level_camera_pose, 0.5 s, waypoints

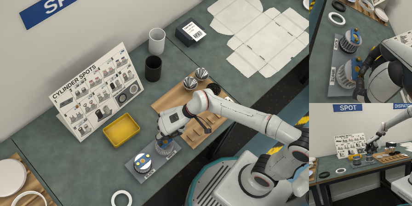R 131 1482 568, 1 100 -1, -96 1 -28, 0, tips 24 51 154, 26 80 156, 9 63 92, -15 60 82, -31 58 74. Base. Camera 1566, 4 89 45, 100 -4 0
R533871392501600499404501472000t500500500i500500500m500500500r500500500l500500500 B500500500

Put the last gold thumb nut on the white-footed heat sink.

R533871392499600499402499520000t501503499i500497499l501500501 B500501500
